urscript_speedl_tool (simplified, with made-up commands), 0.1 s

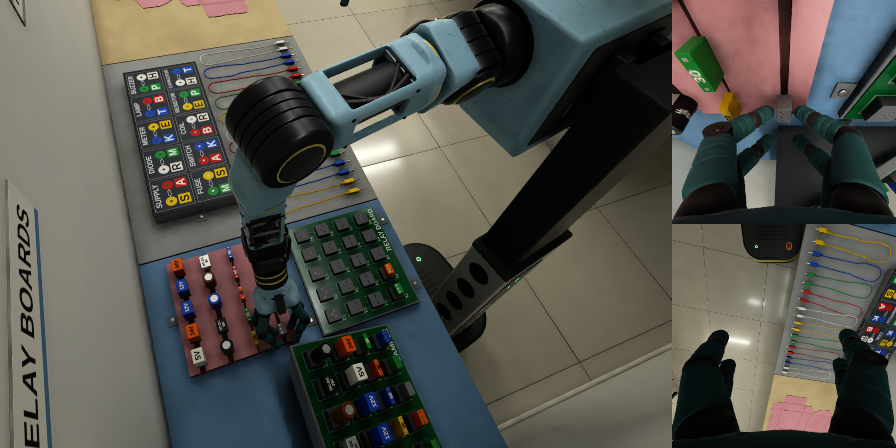R 112 501 894, 0 100 0, -83 0 -55, 112, tips 19 -66 131, 19 66 131, -19 66 131, -19 -66 131. L -22 842 254, 18 87 -47, 93 0 37, 20, tips 19 18 131, 19 -18 131, -19 -18 131, -19 18 131. Base. Camera 1684, 8 85 52, 100 -10 0

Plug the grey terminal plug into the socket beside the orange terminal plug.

right: speedl(in_tool([0.000, 0.000, 0.000, 0.00, 0.00, 0.00]), a=5)
right: rq_move(0)
right: set_thumb([0.000, 0.000, 0.000])
right: set_index([0.000, 0.000, 0.000])
right: set_middle([0.000, 0.000, 0.000])
right: set_ring([0.000, 0.000, 0.000])
left: speedl(in_tool([0.000, 0.000, 0.000, 0.00, 0.00, 0.00]), a=5)
left: rq_move(231)
left: set_thumb([0.000, 0.000, 0.000])
left: set_index([0.000, 0.000, 0.000])
left: set_middle([0.000, 0.000, 0.000])
left: set_ring([0.000, 0.000, 0.000])
set_base([0.000, 0.000, 0.00])
